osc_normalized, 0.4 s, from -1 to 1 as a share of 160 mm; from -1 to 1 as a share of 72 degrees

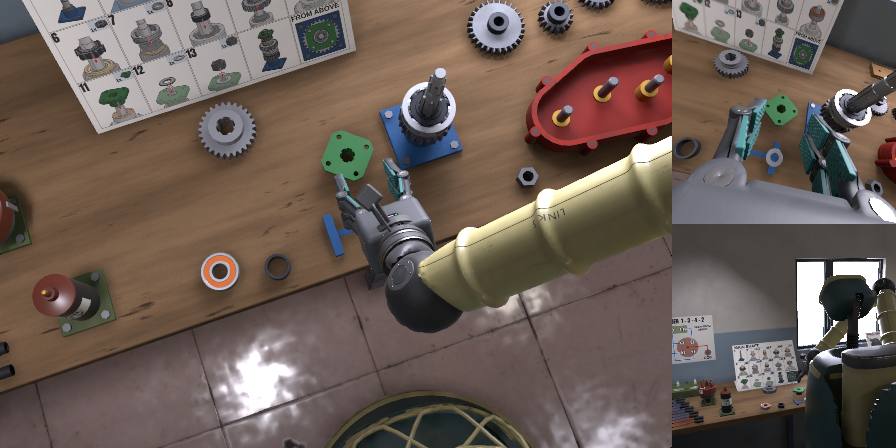R 588 -29 887, 71 0 -71, 0 -100 0, 56. Base. Camera 377 85 1822, 19 -6 -98, -32 -95 0

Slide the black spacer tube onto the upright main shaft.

[-0.176, 0.557, -0.082, 0.000, 0.000, 0.000, 0.00, 0.000, 0.000, 0.000]
